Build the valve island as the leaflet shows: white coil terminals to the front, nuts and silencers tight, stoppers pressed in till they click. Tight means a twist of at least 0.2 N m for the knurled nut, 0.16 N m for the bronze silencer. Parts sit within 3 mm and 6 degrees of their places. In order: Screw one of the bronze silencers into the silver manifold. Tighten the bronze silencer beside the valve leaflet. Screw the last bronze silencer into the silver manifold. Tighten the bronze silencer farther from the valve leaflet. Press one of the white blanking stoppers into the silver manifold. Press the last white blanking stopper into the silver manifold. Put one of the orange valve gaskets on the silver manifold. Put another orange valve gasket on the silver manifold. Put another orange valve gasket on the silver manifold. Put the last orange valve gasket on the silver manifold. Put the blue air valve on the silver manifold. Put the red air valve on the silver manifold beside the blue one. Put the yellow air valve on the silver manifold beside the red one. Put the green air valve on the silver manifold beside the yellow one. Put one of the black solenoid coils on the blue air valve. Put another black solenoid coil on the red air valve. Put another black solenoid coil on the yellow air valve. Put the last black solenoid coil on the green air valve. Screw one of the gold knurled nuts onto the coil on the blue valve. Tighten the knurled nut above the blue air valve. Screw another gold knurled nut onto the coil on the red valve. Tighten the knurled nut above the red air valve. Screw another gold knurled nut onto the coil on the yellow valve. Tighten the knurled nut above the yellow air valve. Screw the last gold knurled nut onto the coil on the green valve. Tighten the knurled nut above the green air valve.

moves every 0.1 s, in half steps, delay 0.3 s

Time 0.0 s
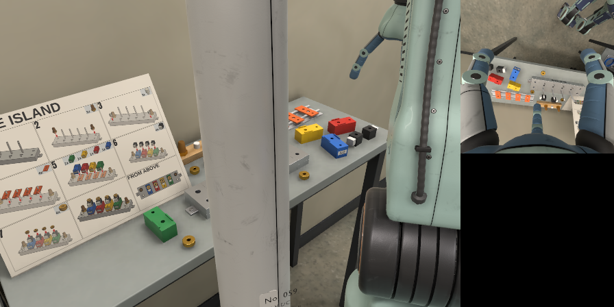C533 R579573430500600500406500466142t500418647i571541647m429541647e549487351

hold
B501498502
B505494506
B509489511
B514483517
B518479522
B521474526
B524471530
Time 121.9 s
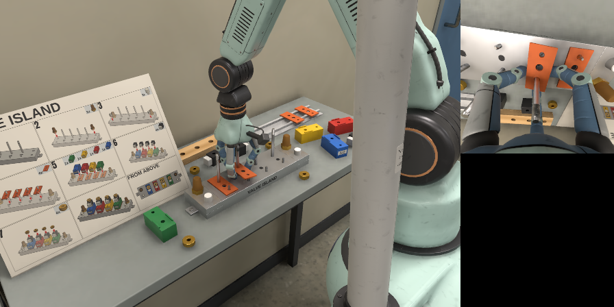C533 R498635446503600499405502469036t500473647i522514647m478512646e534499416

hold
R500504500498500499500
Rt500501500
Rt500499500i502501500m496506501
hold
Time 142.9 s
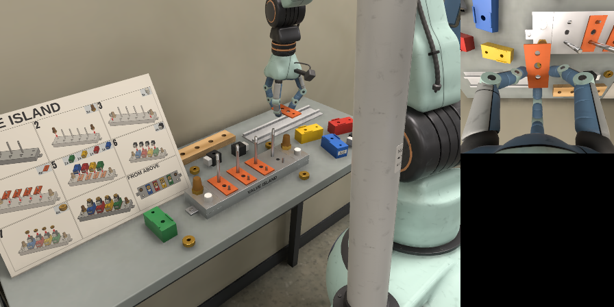C533 R528610477502600500401502485037t500474646i524514646m478513645e553492415

R487522475t500506498i493493497m503497499
R496520494498500499500t500505498i494494497m501498499
R500512500
Rm502499499
Rt500506498m504498499
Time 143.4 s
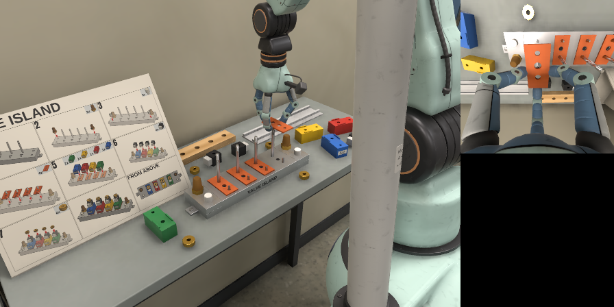C533 R522613465502600499401502485038t500474646i524514646m477513646e552490411

Rt500507498i493493498m505498499
Rt500508497i492492497m506497498
Rm505497498
Rt500507498i493493497m503498499
Rt500505499i494494498m501499500
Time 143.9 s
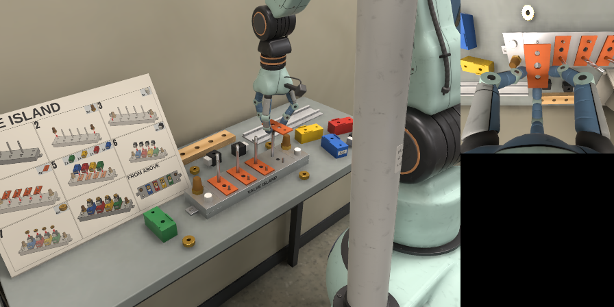C533 R522614465502600499401502485038t500474646i525514646m478513646e552490411

hold
R500502500t500506498
R500506500501502498500
R500508500
R500508500
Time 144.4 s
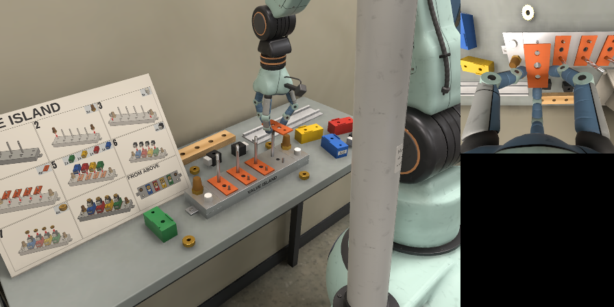C533 R522614465502600499401502485038t500473647i525514646m477513646e552491411

R500508500
R500510500
R500514500
R500516500
R500514500
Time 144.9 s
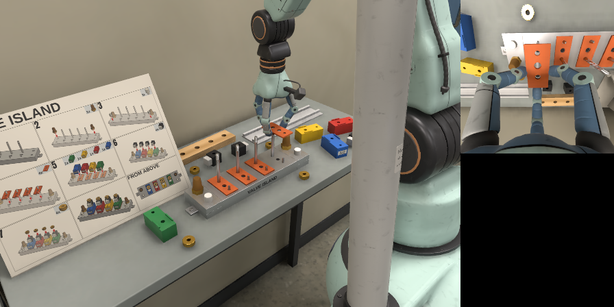C533 R522616465503600499401503486038t500474647i525514647m477513646e551491413

R500512500
R500510500
R500508500
R500506500
hold
